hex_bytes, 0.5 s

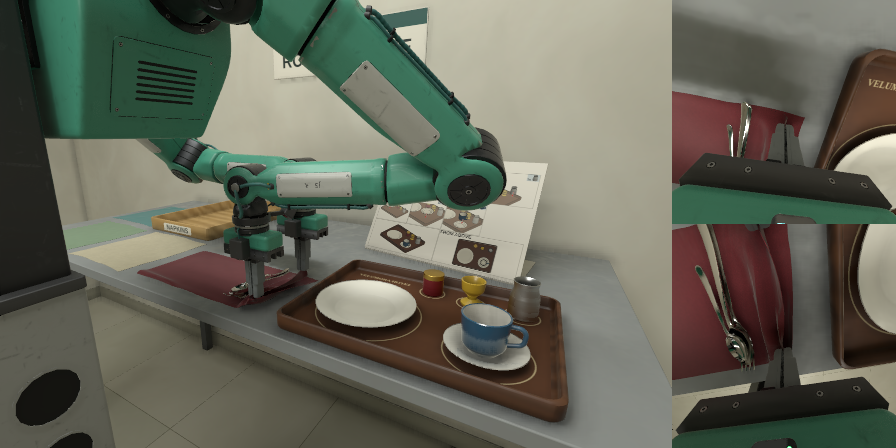R -156 299 631, 1 100 -1, 86 -1 -51, 2. L -76 296 762, 0 100 0, 86 0 -50, 1. Base. Camera 335, 0 25 97, 100 0 0

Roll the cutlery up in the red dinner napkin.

80372772D678802801FFF80071670E669803800FFF800800800
